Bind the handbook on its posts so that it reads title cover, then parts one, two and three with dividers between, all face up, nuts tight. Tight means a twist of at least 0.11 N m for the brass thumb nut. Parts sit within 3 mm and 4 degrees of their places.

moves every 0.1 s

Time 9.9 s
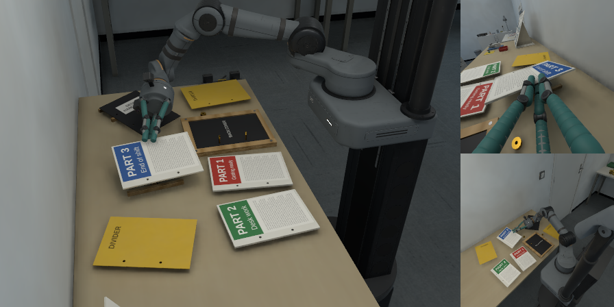C535 R444683525499521402417445489010e482624594

R532485536498502499500
R534489538498501499500
R534493539498501499500
R534496539498501499500
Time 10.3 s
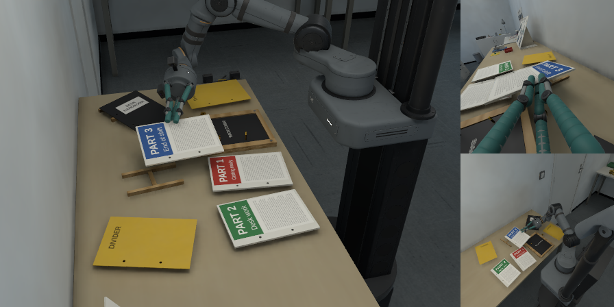C535 R458679542495519402417445494010e491614607

R535498540498502500500
R535500540498502500500
R535501540498502499500
R535503540498502499500e526502535
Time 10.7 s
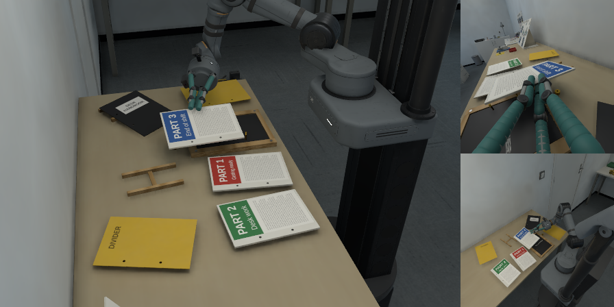C535 R473679559490517402416445499010e501612622

R535504539499502499500e528504534
R533505537499501499500
R530507534499501499500
R524508529
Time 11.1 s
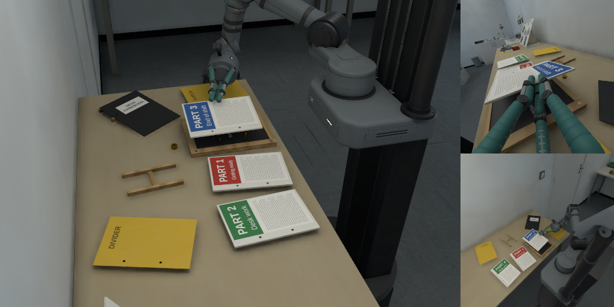C535 R486682575488516402416446502010e512614636

R519507523499500500500
R511504513
hold
hold
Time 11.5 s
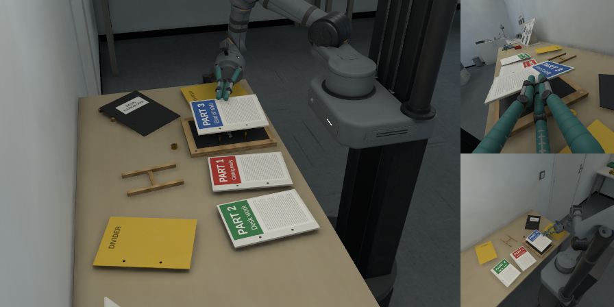C535 R490683579488515402416446502010e516616641

hold
R500500500
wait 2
R500503502
R499507503499501500500
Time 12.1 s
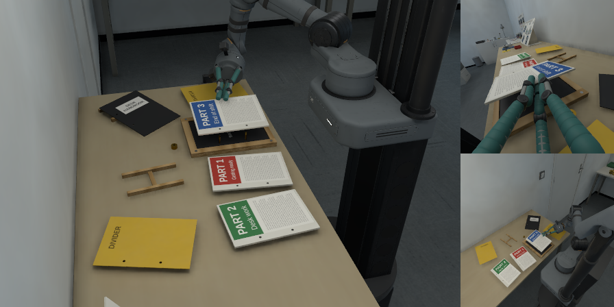C535 R490684580488516402416446502010e516616641

R499510502
R500511501499500500500
R500509500
R499506500
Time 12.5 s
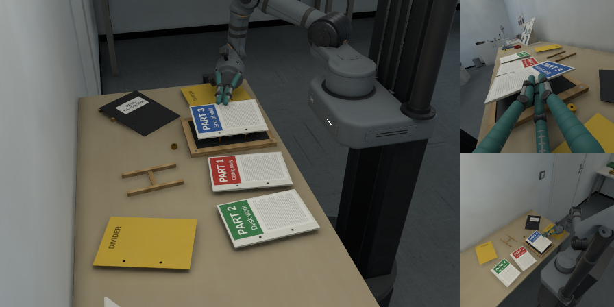C535 R490688580487514402416446503010e515621643

R500504501
hold
R499501500
R499501499
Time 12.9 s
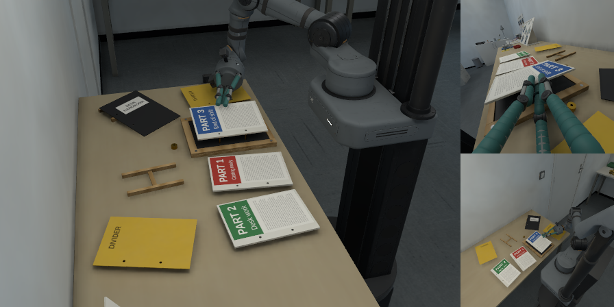C535 R490689580487514402416446503010e514623643

R500501498
R501501499
R502501500
R502501501
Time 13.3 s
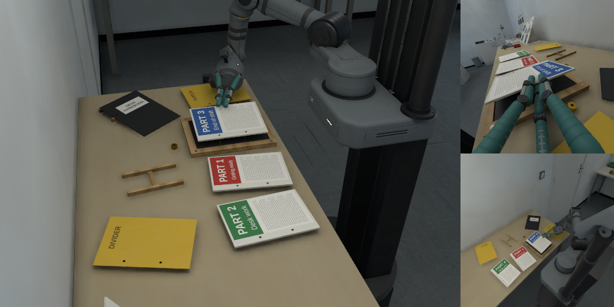C535 R490690580487514402416446503010e514622643

R500502501
R499503501
R499502500
hold
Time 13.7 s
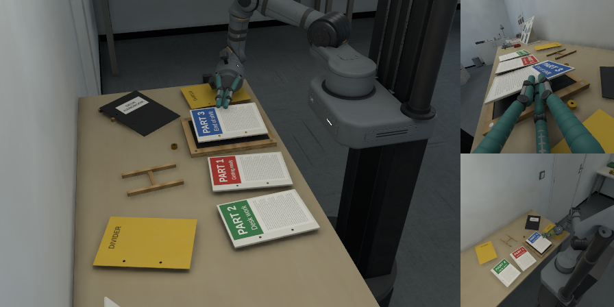C535 R490691580487514402416446503010e514624643

R500500500
hold
hold
R500503500
R500507500500500500510
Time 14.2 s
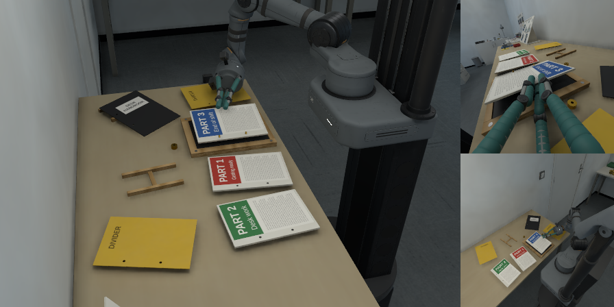C535 R490692580487514402416446503011e514624643

R500505500500500500508
hold
hold
R500499500501500499512
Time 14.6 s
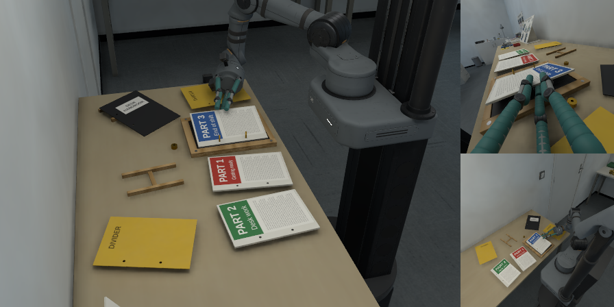C535 R490693580487515402416446503019e514625643

R500498500504500499500
R500496501507500499523
R499494504510500499500
R497494506511500499521
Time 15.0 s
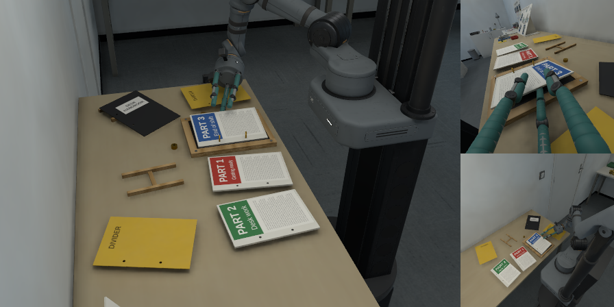C535 R489691581488527404415448496045e515617642

R496494508512500499500
R496493508513500498519
R496488507514500498500
R496483506515499498523
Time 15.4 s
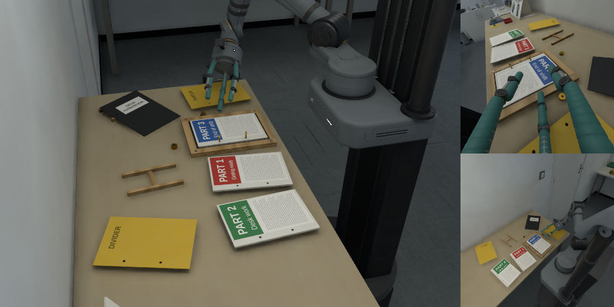C535 R487686585488546412414452486070e519602636

R496478502515499498500
R497475498514500498520
R499475493512500499500
R499477491510499499500
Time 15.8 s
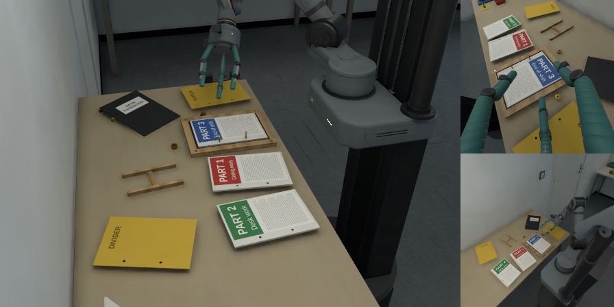C535 R486676583489563423413457477094e527585624

R499486494506499499500
hold
R500500500
hold
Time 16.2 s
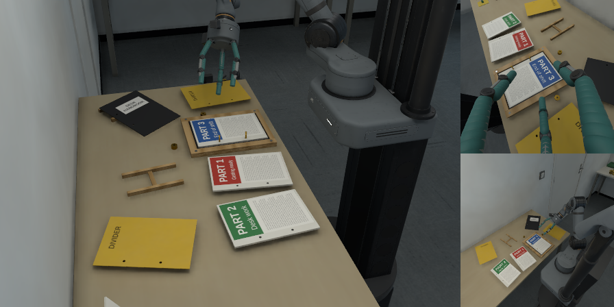C535 R486673582490566426412459475094e530581620

hold
R500497500e503499501
R500492501e503493501
R500486501e501486501
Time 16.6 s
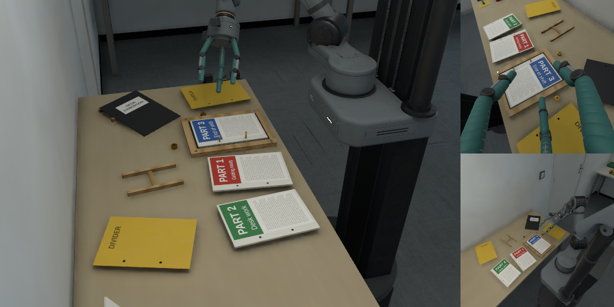C535 R486671583490566425412459475094e530580620

R500481500e501480500
R500477500e502478499
R500475500e503477498
R500478500e502479499
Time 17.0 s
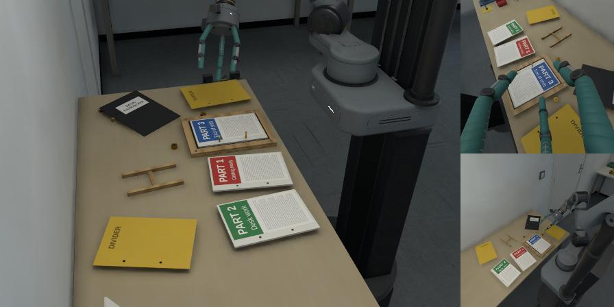C535 R486660582490566426413459475094e531570620

R500480500e501481500
R500482500e500481500
R500483500e499482500
R500483500e500482500
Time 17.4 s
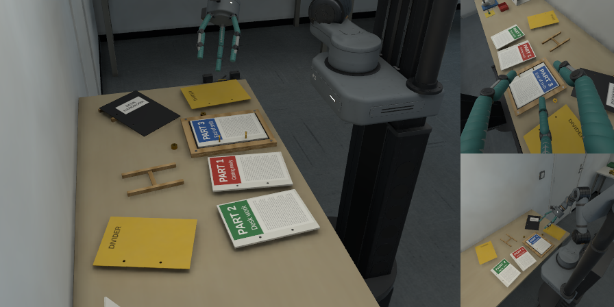C535 R486652583490566425412459475094e531562620

R500483500e500482500
R500482500e500482500
R500483499e500482500
R500482499e500481500
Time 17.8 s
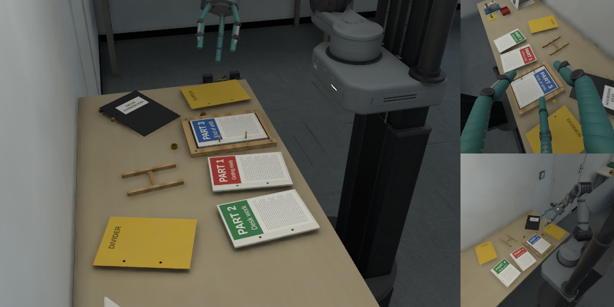C535 R486644582490566425412459475094e531554620

R500481500e500480500
R500479501e501480500
R500481500e500481500
R500481500e500481500
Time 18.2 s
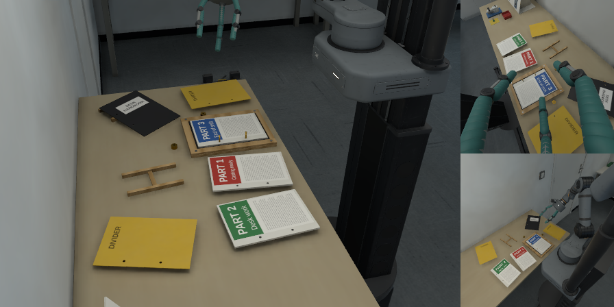C535 R486636582490566425412459475094e531545620

R500482500e500481500
R500483500e500482500
R500486500e498483501
R500490500e497487502
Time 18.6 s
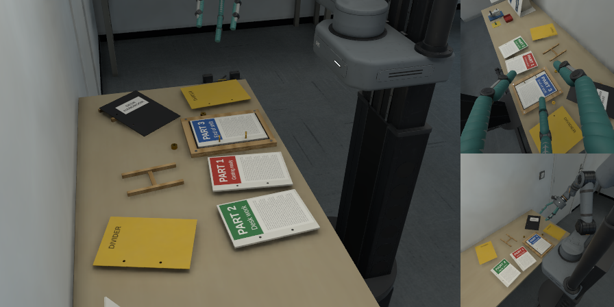C535 R486629582490566425412459475094e531538620

hold
hold
R500500500
hold
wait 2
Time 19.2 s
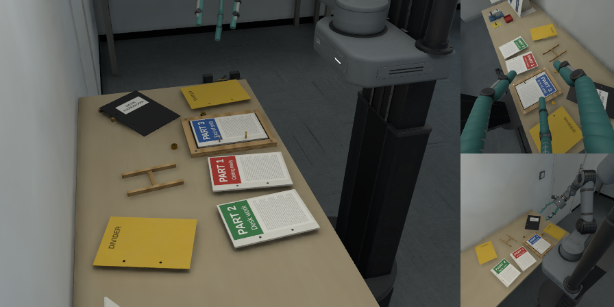C535 R486628582490566425412459475094e530536620

R498500499
R494500496500500501500
R489500492499500503500
R483500488499499504500
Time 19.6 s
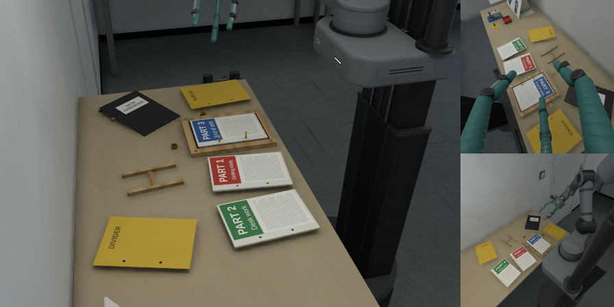C535 R483628580489565425414456475094e529537620

R478501484499499505500e483501491
R474501479498499506500e479501489
R469502475498499507500e478503487
R466502471499499507500e477504483
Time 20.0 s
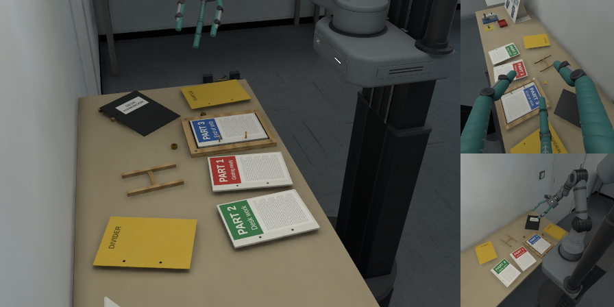C535 R471629570485562423419448474094e520538615

R464502467499500508500e475505480
R462503462498500509500e472505477
R460505459499500510500e471506473
R460506455500500510500e471506468
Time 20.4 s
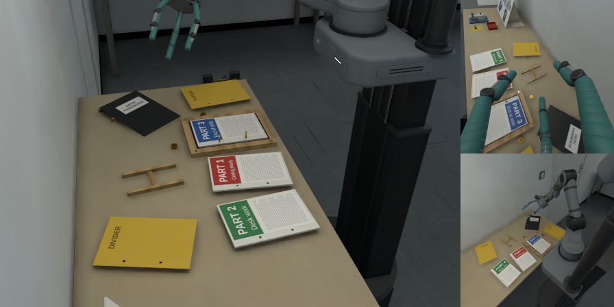C535 R454631553478558421427437474094e507541605

R461508451500501510500e471507464
R463509449501501510500e472507461
R466511446502501509500e474507456
R469513444503501509500e476508452
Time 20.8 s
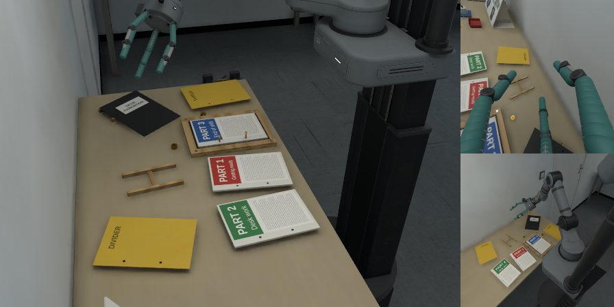C535 R438635530471555422436428473094e494545588

R474516443504502509500e479508449
R479518442505502508500e483508447
R485520443506502507500e487509445
R490521444506502506500e491509443
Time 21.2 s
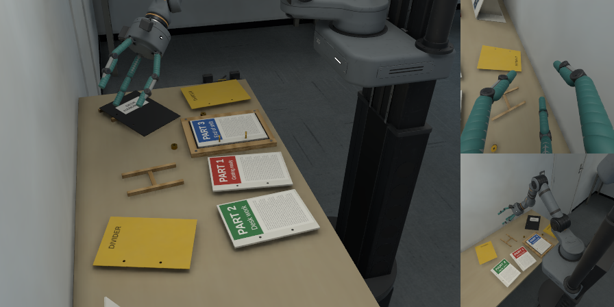C535 R430644504464557426444424469094e486549566

R496523445507501505500e495509442
R503525446508501505500
R508525450509501504500
R513525455509500503500
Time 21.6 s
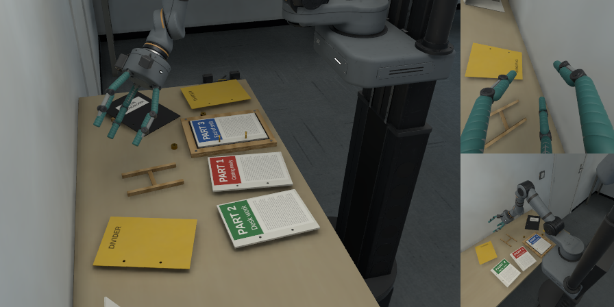C535 R432655481461563433448424460094e485554542

R517526459509500502500
R521526462509500502500e512509449
R524524466509500502500e515508452
R527523470509499501500e517508457
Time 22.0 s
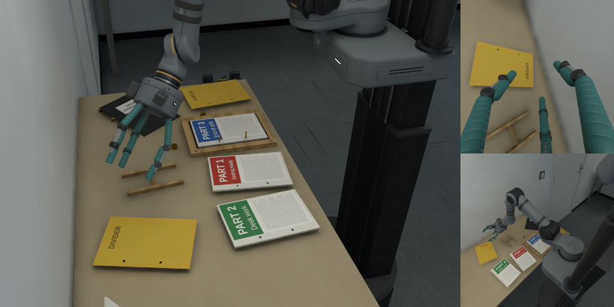C535 R441666465460570440451429450094e489558521

R526521476508499500500
R525520480507499500500
R524518483507499500500
R522515486506499500500
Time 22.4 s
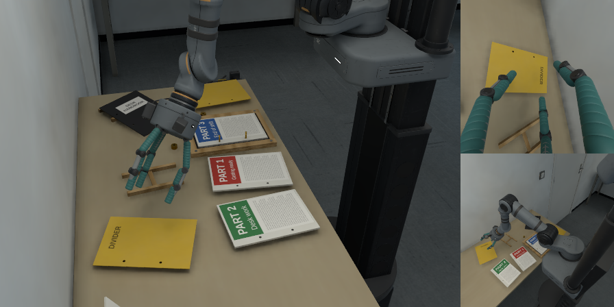C535 R452674457461576447452435442094e495562507

R519512489505499500500
R515510492504499499500
R511507494503499499500
R507504496
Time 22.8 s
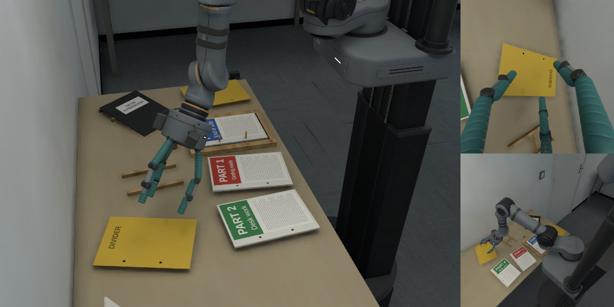C535 R458678453463579451452438438094e499563500

R504502499501500500500
hold
hold
R499501500500500500511
R499506499
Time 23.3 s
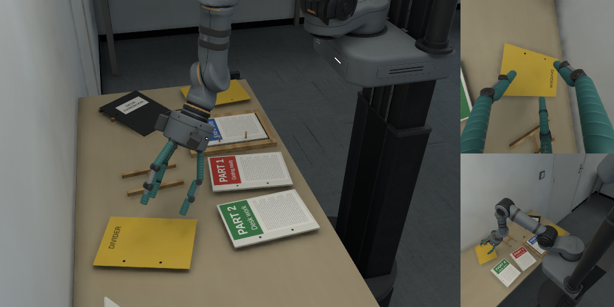C535 R459679453463579451452438437094e500563499

R500512499500500500521
R500515500
R500515500500500500521
R499514500
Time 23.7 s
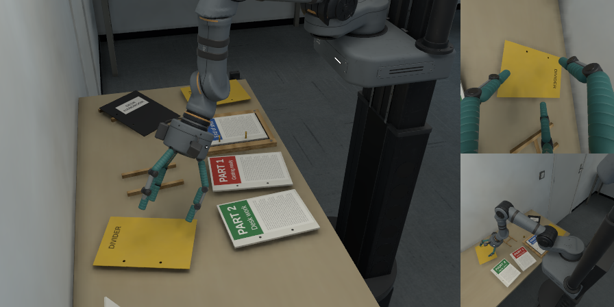C535 R459685453463579451452439437122e498569498

R499513500
R500509501
hold
hold
